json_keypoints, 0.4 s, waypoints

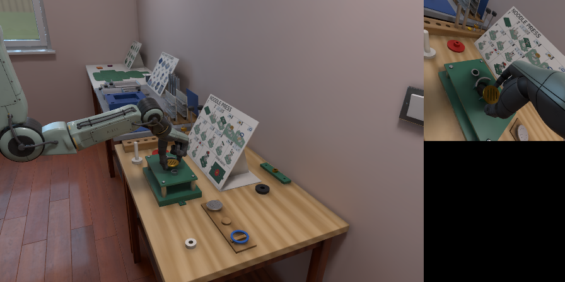R 563 -3 873, -2 2 -100, 95 32 -2, 33, tips 19 22 149, 19 94 150, 8 54 76, -13 52 67. Base. Camera 80 -871 1397, 56 72 -40, 80 -60 3
{"arm": {"points": [565.9, -5.0, 993.4, 538.0, -11.2, 873.9, 588.2, 5.5, 873.0], "thumb": [19.1, 21.8, 149.0], "index": [19.0, 94.2, 150.2], "middle": [8.0, 53.6, 75.7], "ring": [-13.4, 52.0, 67.0]}, "base": [0.0, 0.0, 0.000]}

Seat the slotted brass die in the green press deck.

{"arm": {"points": [564.0, -4.6, 995.4, 532.1, -0.3, 875.7, 594.1, -5.3, 875.2], "thumb": [19.0, 14.6, 149.0], "index": [19.0, 100.4, 150.2], "middle": [8.0, 51.4, 84.7], "ring": [-13.4, 48.6, 75.0]}, "base": [-0.6, 0.0, -0.001]}
